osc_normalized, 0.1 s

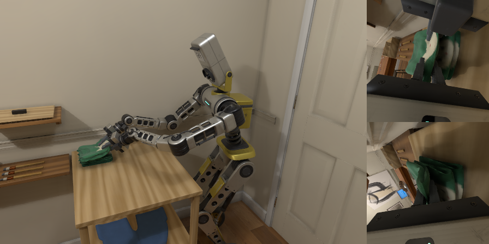R 706 -91 845, 75 29 -59, -58 -14 -80, 8. L 673 -19 857, 78 -36 -51, -59 -14 -79, 18. Base. Camera 523 1240 1488, -20 -91 -36, -98 21 2

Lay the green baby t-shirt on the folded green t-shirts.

[0.000, 0.000, 0.000, 0.000, 0.000, 0.000, 0.87, -0.017, 0.009, 0.013, 0.000, 0.000, 0.000, 0.67, 0.000, 0.000, 0.000]
